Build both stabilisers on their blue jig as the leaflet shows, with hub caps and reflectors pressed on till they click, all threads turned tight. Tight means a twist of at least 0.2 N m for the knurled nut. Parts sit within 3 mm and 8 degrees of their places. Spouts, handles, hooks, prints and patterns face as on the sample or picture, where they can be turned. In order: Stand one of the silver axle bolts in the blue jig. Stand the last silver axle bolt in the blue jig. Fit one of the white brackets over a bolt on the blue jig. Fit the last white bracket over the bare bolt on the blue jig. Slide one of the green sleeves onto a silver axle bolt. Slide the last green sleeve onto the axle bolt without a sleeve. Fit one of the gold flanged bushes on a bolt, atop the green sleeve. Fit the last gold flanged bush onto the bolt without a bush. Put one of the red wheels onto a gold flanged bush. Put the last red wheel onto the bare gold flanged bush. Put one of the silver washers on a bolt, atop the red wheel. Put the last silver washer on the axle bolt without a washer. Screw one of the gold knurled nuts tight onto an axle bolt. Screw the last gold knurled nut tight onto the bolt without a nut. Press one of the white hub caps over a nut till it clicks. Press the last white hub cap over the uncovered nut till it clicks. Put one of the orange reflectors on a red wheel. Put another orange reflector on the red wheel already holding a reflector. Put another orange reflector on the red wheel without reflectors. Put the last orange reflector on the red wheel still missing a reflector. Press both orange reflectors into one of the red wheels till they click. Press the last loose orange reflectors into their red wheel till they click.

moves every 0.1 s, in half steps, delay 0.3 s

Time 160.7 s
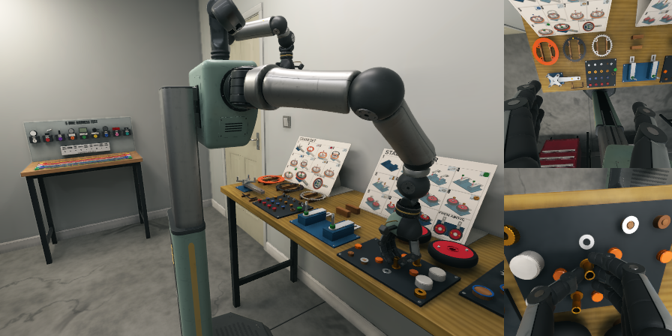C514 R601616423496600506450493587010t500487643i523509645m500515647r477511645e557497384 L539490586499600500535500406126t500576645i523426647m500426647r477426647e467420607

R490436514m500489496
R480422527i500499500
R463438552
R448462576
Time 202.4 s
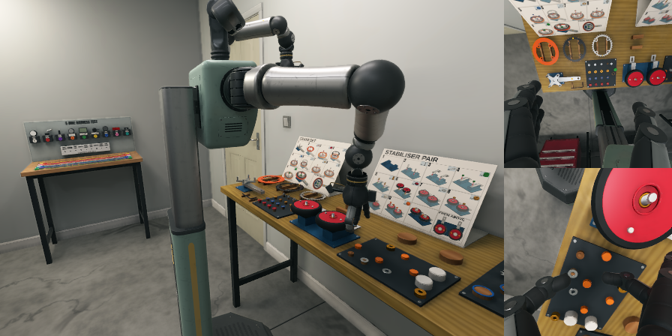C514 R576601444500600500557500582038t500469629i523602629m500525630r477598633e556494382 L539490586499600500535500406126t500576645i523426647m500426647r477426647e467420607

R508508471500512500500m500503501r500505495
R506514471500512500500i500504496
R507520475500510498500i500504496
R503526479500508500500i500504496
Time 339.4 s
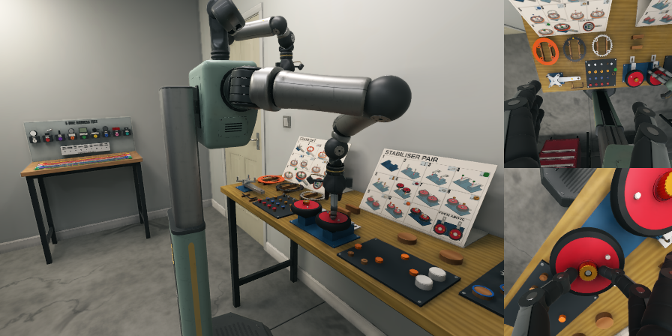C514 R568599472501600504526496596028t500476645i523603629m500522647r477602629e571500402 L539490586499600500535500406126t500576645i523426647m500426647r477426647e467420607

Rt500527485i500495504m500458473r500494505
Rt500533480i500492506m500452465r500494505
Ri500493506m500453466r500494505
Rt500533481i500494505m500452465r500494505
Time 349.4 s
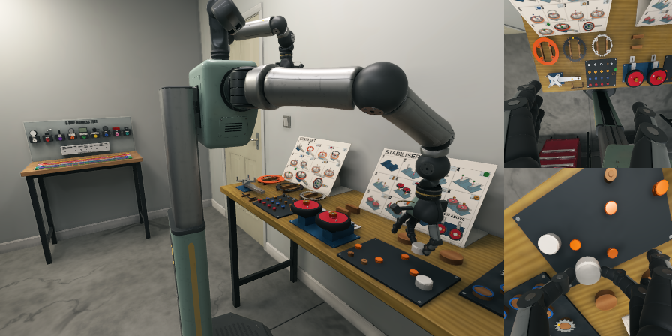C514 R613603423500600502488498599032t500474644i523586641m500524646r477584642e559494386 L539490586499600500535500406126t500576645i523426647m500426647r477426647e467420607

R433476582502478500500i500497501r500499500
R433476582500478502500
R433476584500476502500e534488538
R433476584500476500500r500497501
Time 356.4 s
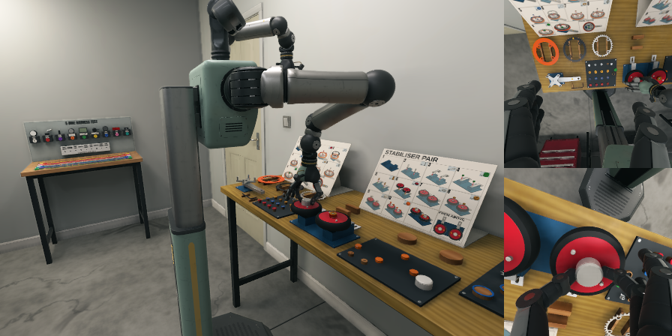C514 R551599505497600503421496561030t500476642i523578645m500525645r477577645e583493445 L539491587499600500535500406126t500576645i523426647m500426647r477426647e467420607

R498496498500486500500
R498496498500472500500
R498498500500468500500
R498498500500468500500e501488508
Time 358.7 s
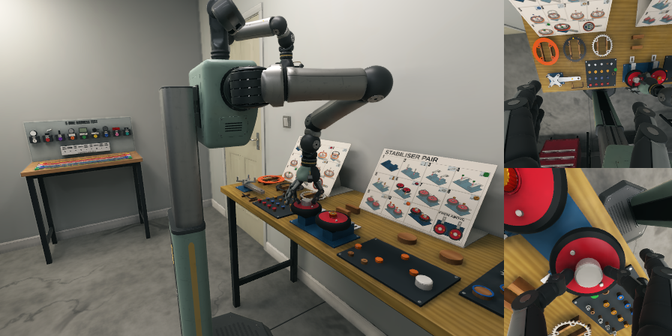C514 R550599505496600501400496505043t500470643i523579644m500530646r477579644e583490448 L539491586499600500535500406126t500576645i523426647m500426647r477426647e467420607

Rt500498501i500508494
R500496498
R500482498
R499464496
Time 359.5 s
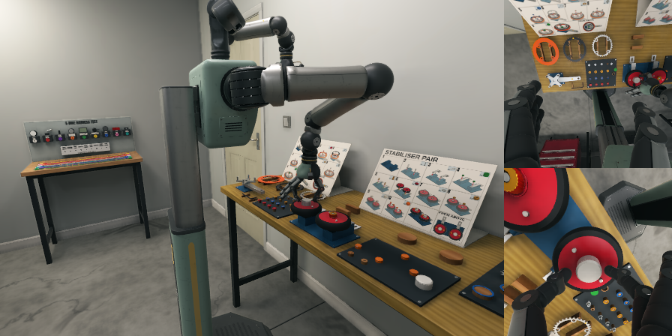C514 R551595504496600501400496506047t500467645i523600631m500532647r477600631e583487447 L539491586499600500535500406126t500576645i523426647m500426647r477426647e467420607

R548516410
R552520410
R550520412500498500500
R548518412
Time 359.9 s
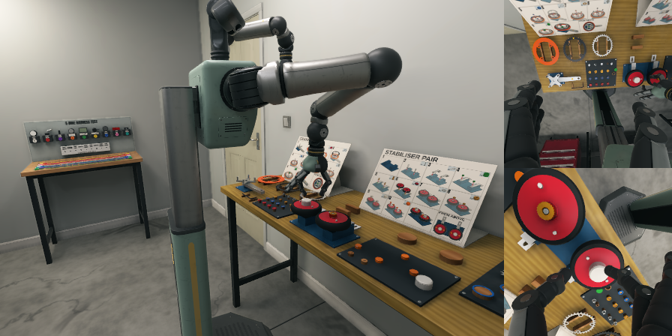C514 R557588494496600501400496505047t500467645i523602629m500532647r477600631e582480433 L538491587500600500535500406126t500576645i523426647m500426647r477426647e467420607

R548518412e459526411
R548518412
R548518412
R550516414500498498500
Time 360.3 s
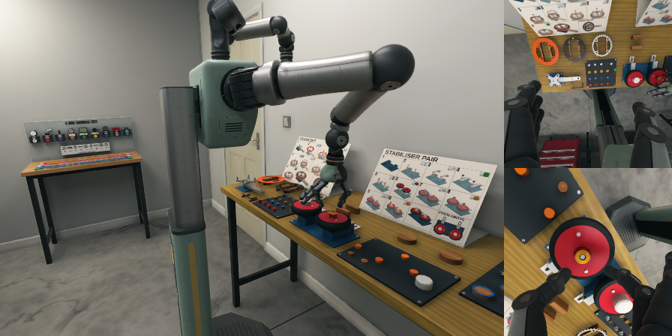C514 R568592474495600501400495504047t500467645i523602629m500532647r477601630e575483410 L539491586499600500535500406126t500576645i523426647m500426647r477426647e467420607

R550518412e458520445
R550518412498498498500e461520453
R548518412
R548518414
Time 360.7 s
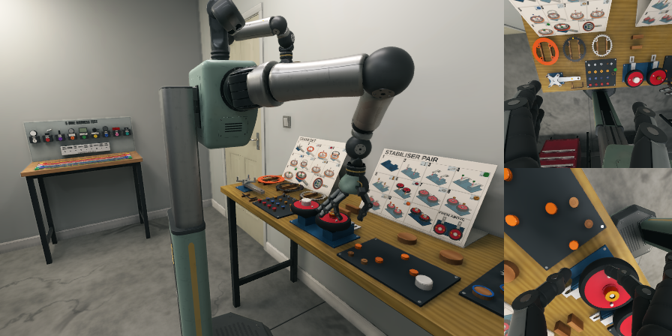C514 R579596454495600500400495503047t500467645i523602629m500532647r477601630e565487393 L539490586500600500535500406126t500576645i523426647m500426647r477426647e467420607

R548516414500498500500
R548516414
R548518414
R548518414498498498500
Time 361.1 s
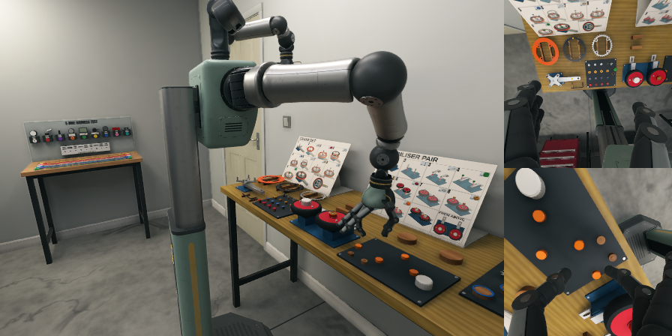C514 R590601434495600500400495502047t500467645i523602629m500532647r477601630e556490383 L539490586499600500535500406126t500576645i523426647m500426647r477426647e467420607

R547516417
R542514425
R529516447
R514516472
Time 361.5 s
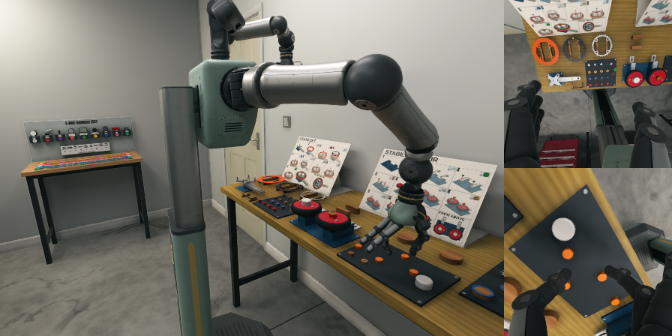C514 R601605414495600499400495501047t500467645i523602629m500532647r477601630e553492380 L539490586499600500535500406126t500576645i523426647m500426647r477426647e467420607

R505510489
R499502496
hold
R498498500
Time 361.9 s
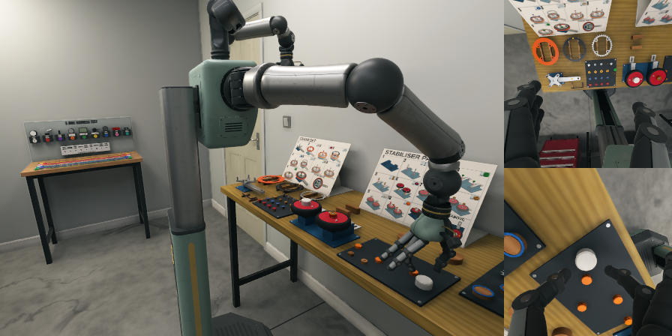C514 R608608403495600499400495500047t500467645i523602629m500532647r477601630e554493381 L539490586499600500535500406126t500576645i523426647m500426647r477426647e467420607

hold
hold
hold
hold
R497496505
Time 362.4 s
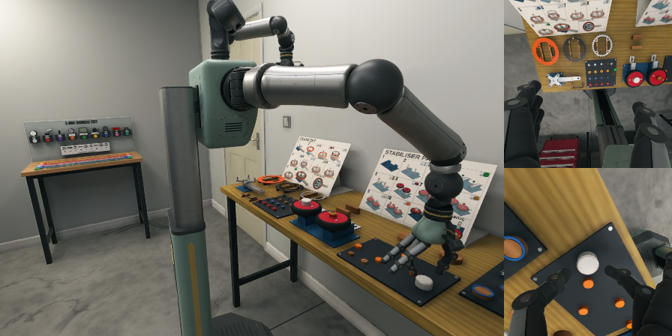C514 R609610401495600499400495500047t500467645i523602629m500532647r477601630e555494382 L539490586499600500535500406126t500576645i523426647m500426647r477426647e467420607

R495496505
hold
hold
hold
R498508502
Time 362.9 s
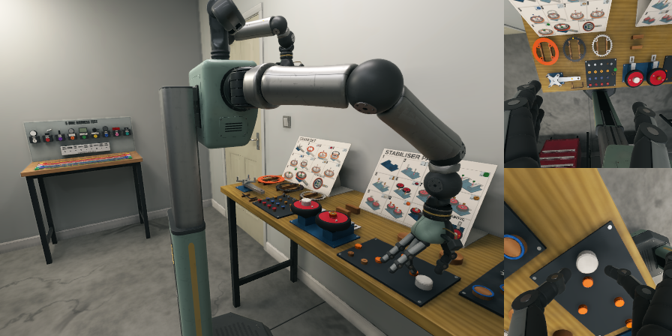C514 R608610402495600499400495500047t500467645i523602629m500532647r477601630e555494382 L539490586499600500535500406126t500576645i523426647m500426647r477426647e467420607

R498520502t500502500m500498500
R498528500t500505500m500495500
R496530501m500495500
R496520503t500505500m500495500
R498508502t500505500m500495500
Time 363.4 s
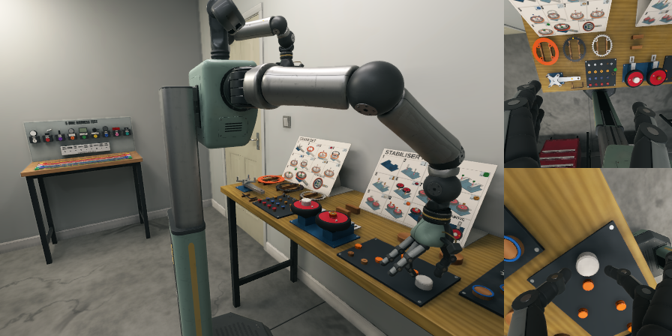C514 R608613402495600499400495501046t500467645i523602629m500531647r477601630e555495382 L539490586499600500535500406126t500576645i523426647m500426647r477426647e467420607

R498502502t500505500m500495500
Rt500503499m500494498r500501499
R496498501t500511497i500496504m500482494r500499501
Rt500519493i500494505m500471488r500496504
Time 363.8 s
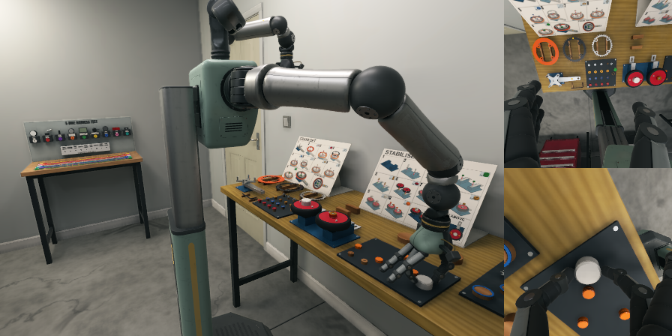C514 R608617402496600499400496500036t500472645i523602629m500526647r477601630e557496384 L539490586499600500535500406126t500576645i523426647m500426647r477426647e467420607

Rt500521492i500494505m500469487r500493506
Rt500522492i500494505m500469487r500492506
Ri500494505
Ri500493505r500494504
R498486500r500494504
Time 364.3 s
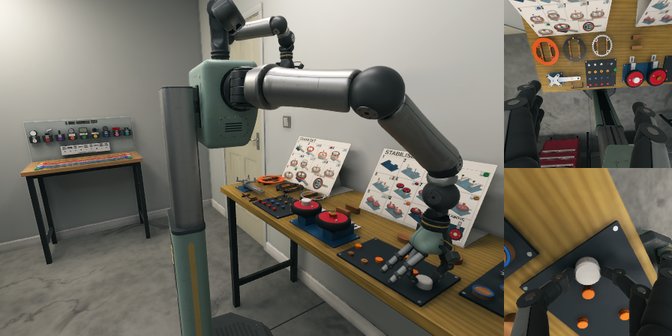C514 R608617402496600499400496500033t500473644i523597634m500524646r477598634e557497384 L539490586499600500535500406126t500576645i523426647m500426647r477426647e467420607

R498472500r500493504
R488464518i500495503
R472464544i500494503r500496502
R459464568r500495502
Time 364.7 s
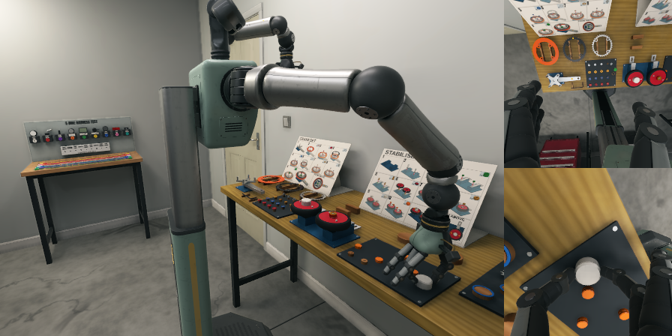C514 R608616402495600499400495500032t500474644i523590639m500524646r477590639e557496384 L539491586499600500535500406126t500576645i523426647m500426647r477426647e467420607

R453466579i500496502r500495502
R449468582i500495502r500495502
R449470580
R451470582i500495502r500497501e518486514
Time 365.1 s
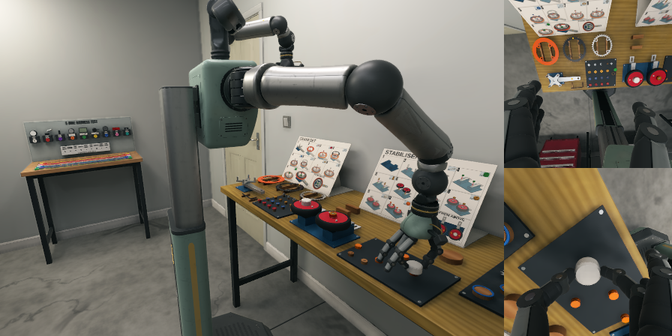C514 R604609410496600499400496501032t500474644i523584642m500524646r477584642e554494381 L539490586499600500535501406126t500576645i523426647m500426647r477426647e467420607

R451468584e525488523
R451466582
R449468580
R449470580
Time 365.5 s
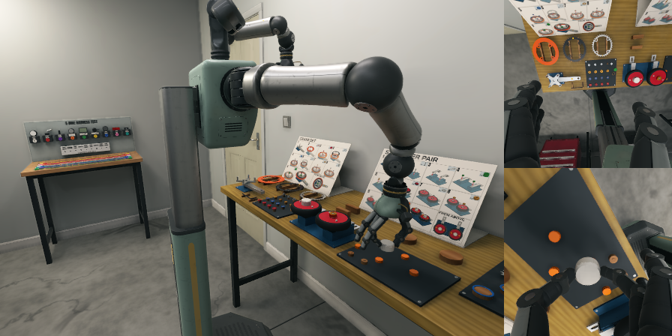C514 R593603429496600499400496501032t500474644i523579644m500524646r477579644e555492382 L539491586499600500535500406126t500576645i523426647m500426647r477426647e467420607

R449470582
R449470582e541486549
R449470582
R452472577
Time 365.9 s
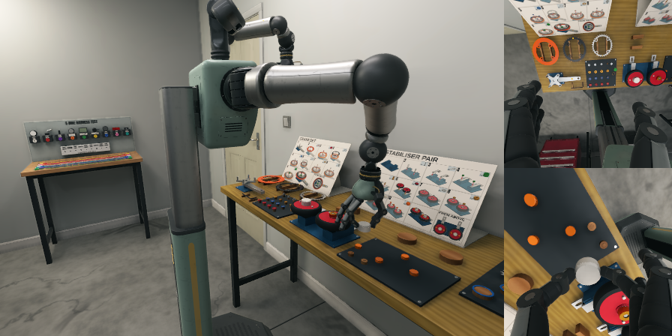C514 R584597444496600499400496501032t500474644i523578645m500524646r477577645e560491387 L539491586499600500535500406126t500576645i523426647m500426647r477426647e467420607

R454478573
R464490558
R480510529
R492518511
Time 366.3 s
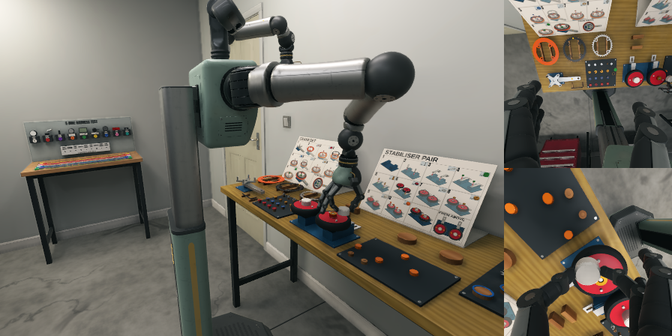C514 R574590463496600499400496501032t500474644i523578645m500524646r477577645e569488399 L539491586499600500535500406126t500576645i523426647m500426647r477426647e467420607

R496514501
hold
R498500500
hold
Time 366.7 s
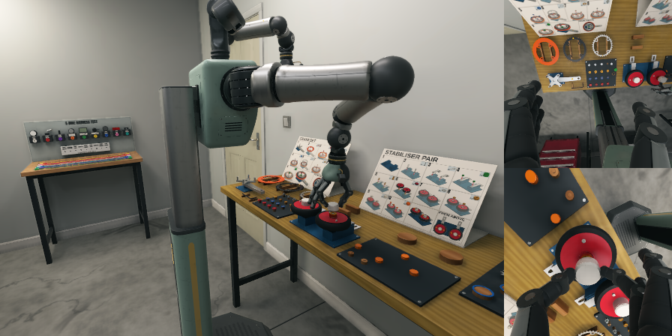C514 R568591473496600499400496501032t500474644i523578645m500524646r477577645e574490407 L539491586499600500535500406126t500576645i523426647m500426647r477426647e467420607

hold
hold
hold
R498498498
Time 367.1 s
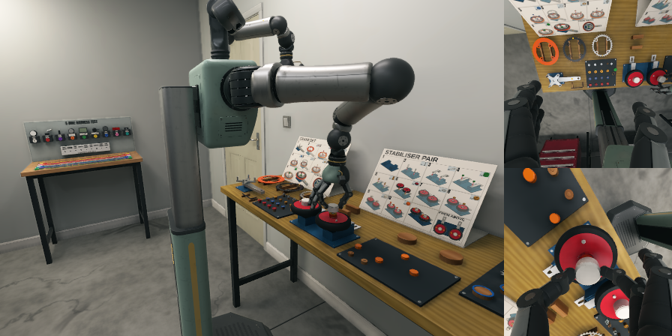C514 R568592473496600499400496501032t500474644i523578645m500524646r477577645e574490407 L539490586499600500535500406126t500576645i523426647m500426647r477426647e467420607

R497500496
hold
hold
hold
R500512498
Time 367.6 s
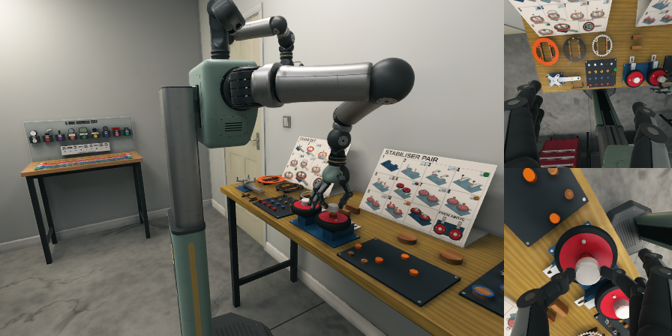C514 R568592473496600499400496501032t500474644i523578645m500524646r477577645e574490407 L539491586499600500535500406126t500576645i523426647m500426647r477426647e467420607

R500526498
R500526498
R500518500500500498500e505502507
R496510501
hold
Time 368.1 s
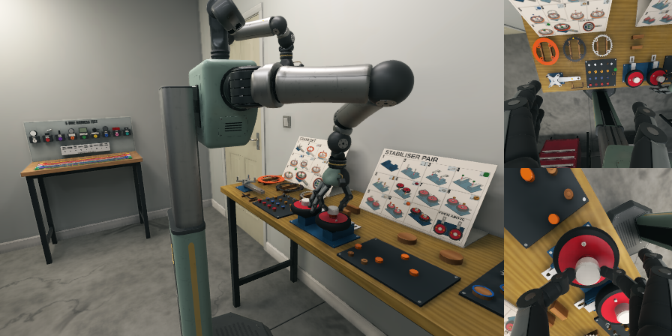C514 R568595473496600499400496501032t500474644i523578645m500524646r477577645e574492407 L539491586499600500535500406126t500576645i523426647m500426647r477426647e467420607

hold
hold
R498506500t500530487i500501500m500457477r500502500
R498514500t500535483m500451470r500501500
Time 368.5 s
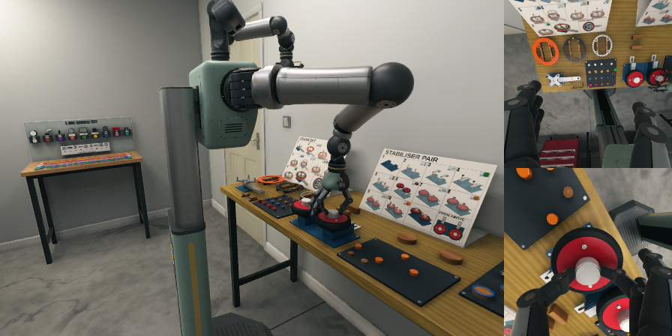C514 R568597472497600499400497501032t500474644i523578645m500524646r477577645e574492408 L539490586499600500535500406126t500576645i523426647m500426647r477426647e467420607

R498520500m500451469
R498524500i500499500
R498528500
R496528503
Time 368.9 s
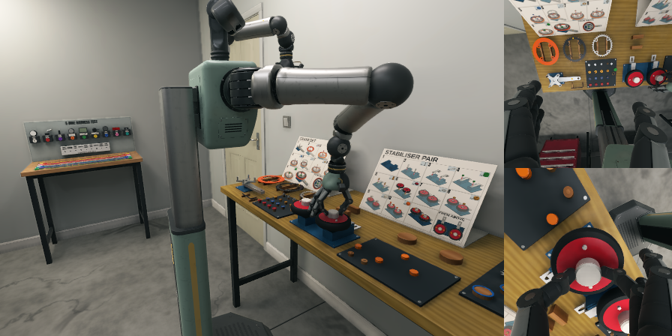C514 R568598472497600499400497501031t500475644i523579645m500524645r477579645e575493408 L539490586500600500535500406126t500576645i523426647m500426647r477426647e467420607

R496528503500500502500
hold
hold
hold
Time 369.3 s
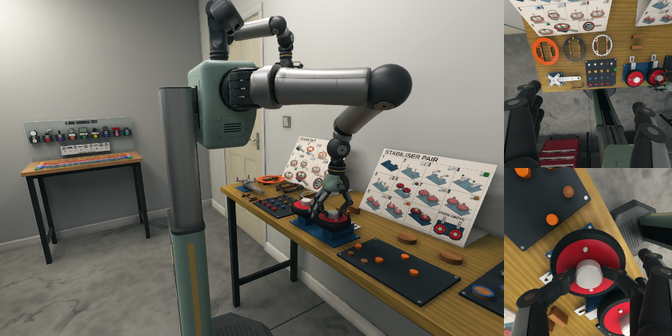C514 R568599472497600499400497500030t500476643i523578645m500524645r477578645e575494408 L538491586500600500535500406126t500576645i523426647m500426647r477426647e467420607

R494512503
R494504503
R496498503
R496494503
hold
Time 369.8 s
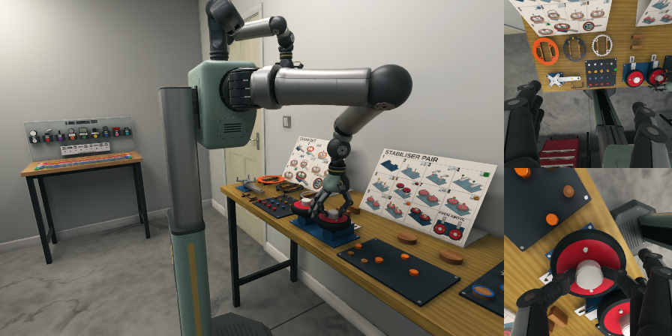C514 R568599472497600499400497500030t500477643i523578645m500524645r477578645e574494408 L539491586500600500535500406126t500576645i523426647m500426647r477426647e467421607

hold
hold
hold
R498498500500488500500
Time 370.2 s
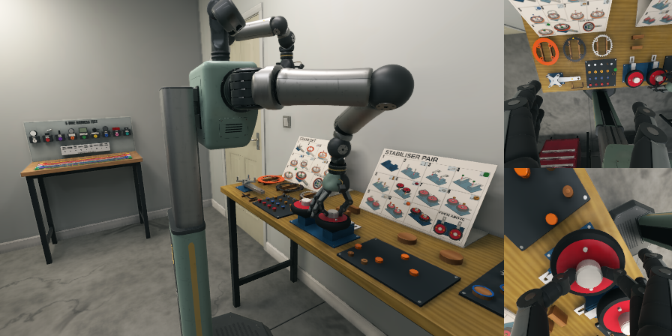C514 R568599472496600499400496500030t500476643i523578645m500524645r477578645e574493408 L539491586499600500535500406126t500576645i523426647m500426647r477426647e467421607

R498498500500474500500
R498498500500468500500t500531486i500499501m500453473r500499500
R498498500500468498500t500526490i500497502m500459480r500496502
R498500500500470498500t500520493i500494503m500467486r500494503
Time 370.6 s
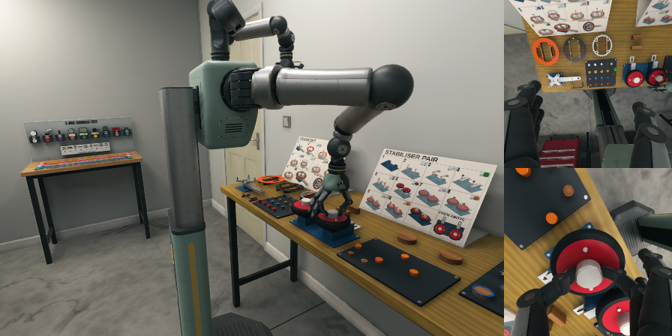C514 R568599472496600499400496497030t500476643i523578645m500524645r477578645e574493408 L539490586499600500535500406126t500576645i523426647m500426647r477426647e467420607

R498500500500470500500t500515496i500496502m500475491r500496502
R498500500500468500500t500517495i500499500m500472490r500499500
R498502500500470500500t500515496i500502499m500476492r500502499e503496510
R498502500500482500500t500506498i500501499m500492498r500501500
